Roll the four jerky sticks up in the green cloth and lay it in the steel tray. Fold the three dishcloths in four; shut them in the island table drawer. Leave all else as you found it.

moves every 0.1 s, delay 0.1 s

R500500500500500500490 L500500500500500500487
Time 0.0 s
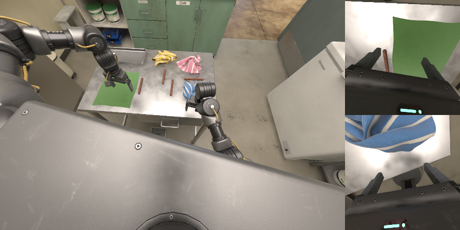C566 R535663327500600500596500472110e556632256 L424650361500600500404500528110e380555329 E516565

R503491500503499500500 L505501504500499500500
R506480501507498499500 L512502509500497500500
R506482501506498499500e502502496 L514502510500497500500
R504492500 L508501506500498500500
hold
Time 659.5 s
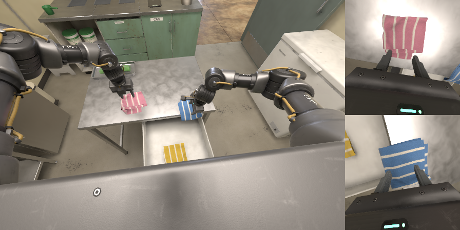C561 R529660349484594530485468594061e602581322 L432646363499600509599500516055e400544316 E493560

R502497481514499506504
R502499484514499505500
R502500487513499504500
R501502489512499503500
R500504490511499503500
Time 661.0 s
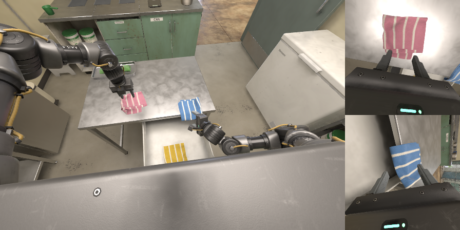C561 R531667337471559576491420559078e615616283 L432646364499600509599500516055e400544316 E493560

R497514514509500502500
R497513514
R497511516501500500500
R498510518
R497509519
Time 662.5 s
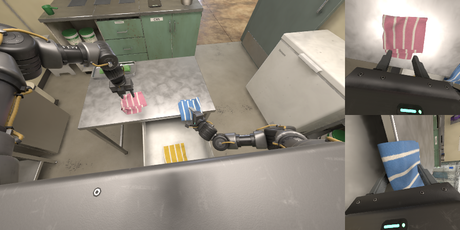C561 R529675351470550581492414550070e609617286 L432646363499600509599500516055e400544316 E493560

R500496496500500500477
R500496497e501499501
R500496498501500501489e501498502
R500496498
R500497497500500500493
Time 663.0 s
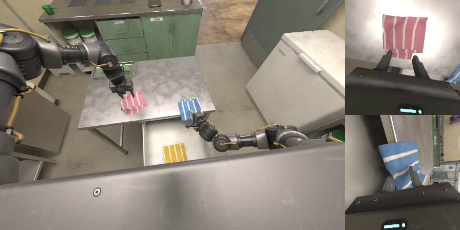C561 R529673349470549582493413549036e610617286 L432646363499600509599500516055e400544316 E493560

R501497497
R500497497500500500493
R500497498
R500498498500500500493
R501497498
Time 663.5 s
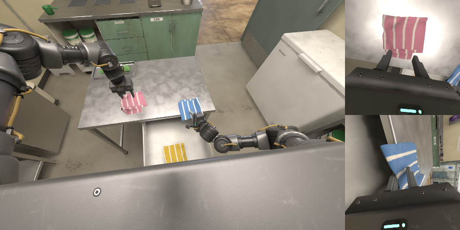C561 R529672348470550582493414550015e610617286 L432646363499600509599500516055e400544316 E493560

R501497498500500500494
R501498498
R500498498
hold
hold
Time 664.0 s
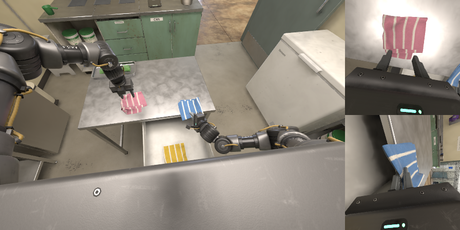C561 R530671347470550582493414550007e611617285 L432646363499600509599500516055e400544316 E493560

hold
R500500500500500500495
hold
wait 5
R500500499500500500500
hold
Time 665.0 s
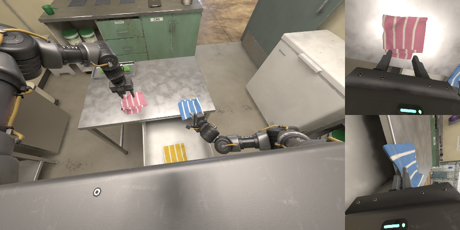C561 R530671347470549582493413550004e611617285 L432646363499600509599500516055e400544316 E493560

hold
hold
hold
R500495499497500499500
R500489499494500499500
R500484498492500499500
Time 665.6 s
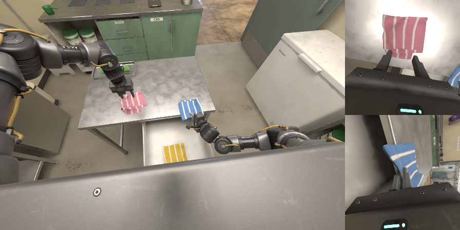C561 R530670347470551581492415552003e612615286 L432646363499600509599500516055e400544316 E493560

R499483498491500499500
R499483497491500499500
R499483496491500499500
R500482496491500499500
R500480496492500499500
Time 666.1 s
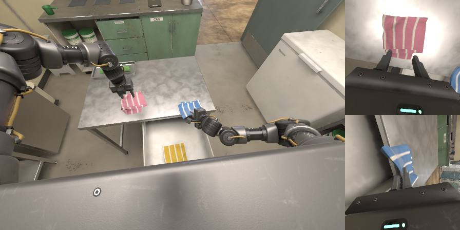C561 R529661345472563572491424564003e617607292 L432646363499600509599500516055e400544316 E493560

R500480495492500499500e509472520
R499481494493499499500e505469526
R500483494493499499500e498468530
R501485493493500499500e490469533
R502486493492500498500e481468538
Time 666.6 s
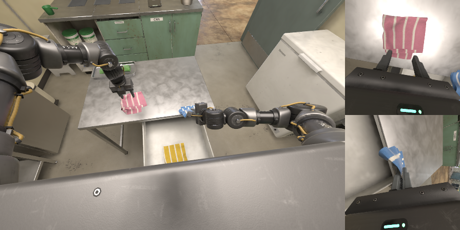C561 R529651343472572564490432572003e619593304 L432646363499600509599500516055e400544316 E493560

R502489492491500498500e476471538
R503493491491500498500
R504500488489501497500
R504507484486501497500
R503513486487500497500
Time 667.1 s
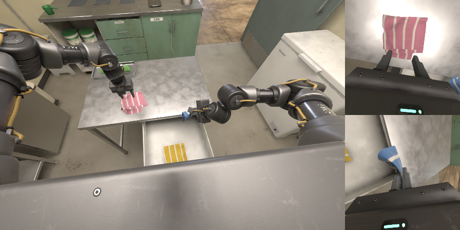C561 R530647338474581553488443581003e609582318 L432646363499600509599500516055e400544316 E493560

R501515492491500497500
R499516498494500498500
R499517500495500498500
R500519502495500498500
R499520504495500498500
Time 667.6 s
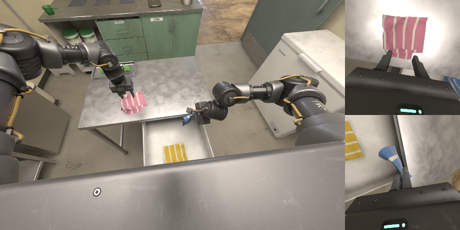C561 R531655336478589541486456589003e607584318 L432646363499600509599500516055e400544316 E493560

R499523508495500499500e500515492
R499524510495499499500
R499518508
hold
hold
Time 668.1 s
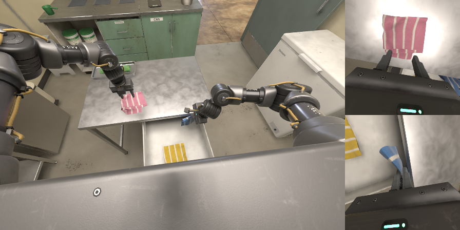C561 R530665340480592534485462591003e606589316 L432646363499600509599500516055e400544316 E493560

hold
hold
hold
hold
hold
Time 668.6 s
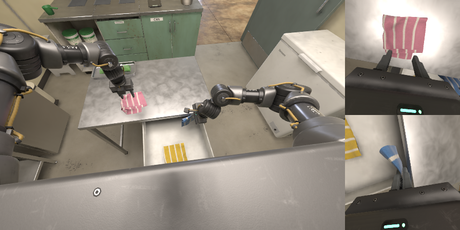C561 R530665340480592535485462591003e606589316 L432646363499600509599500516055e400544316 E493560

R500500500
hold
hold
hold
hold
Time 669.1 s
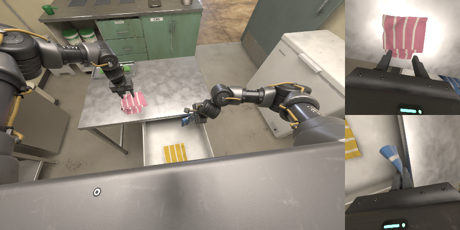C561 R530665340480592535485462591003e606589316 L432646363499600509599500516055e400544316 E493560

hold
hold
hold
hold
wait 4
R499508505498500498500
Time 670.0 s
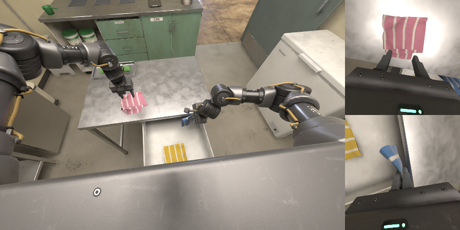C561 R530665340480592535485462591003e606589316 L432646363499600509599500516055e400544316 E493560

R499516509497500498500
R499520509497499498500
R500520507497499498500
R500518504497499497500
R500516500497499497500
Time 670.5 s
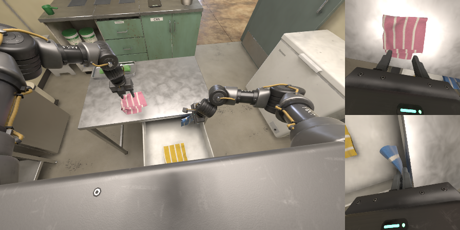C561 R530673343483594530483467593003e602592316 L432646363499600509599500516055e400544316 E493560

R500515496498499498500
R501514492
R502513488500499499500
R503512486
R502512485
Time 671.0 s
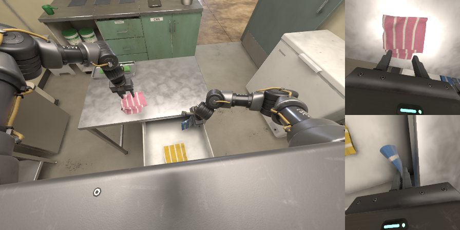C561 R530681340485595528480470593003e601596314 L432646363499600509599500516055e400544316 E493560

R502512486501500500500
R501513487
R502514487501500500500
R502514488501500500500
R503514487502500500500
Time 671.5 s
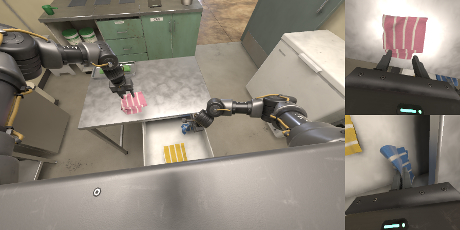C561 R531688333485595529480469593003e603601309 L432646363499600509599500516055e400544316 E493560

R503513487
R502513486501500501500e504506492
R502514486501500501500
R502515485
R503515485502500500500
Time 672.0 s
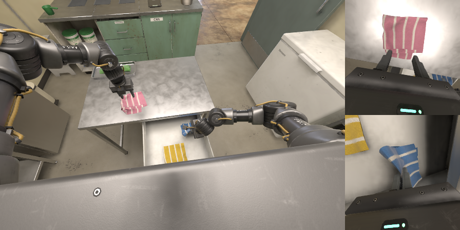C561 R532695326485594531480466592003e605605305 L432646363499600509599500516055e400544316 E493560

R502514485
R502513485502500500500
R502512486502500501500
R502510487
R502509489501500500500
